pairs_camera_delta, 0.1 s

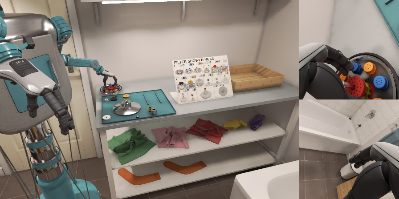R -221 43 435, 3 88 47, 88 20 -43, 96, tips 15 -12 123, 21 106 124, 4 106 125. L -305 -109 1534, 3 88 47, -83 28 -48, 56, tips 15 -11 124, 24 -82 125, 7 -82 125. Base. Camera 1465, -3 -88 -47

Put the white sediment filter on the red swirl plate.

R: position x=+0 y=+0 z=+0 | L: position x=+5 y=+4 z=-55 rotation rx=+0.3 ry=+8.8 rz=+4.7 grip=+2 thumb thumb_x=+0 thumb_y=+1 thumb_z=+0 index index_x=+0 index_y=-1 index_z=+0 middle middle_x=+0 middle_y=-1 middle_z=+0 | base forward=+0 left=+0 turn_left=+0.0
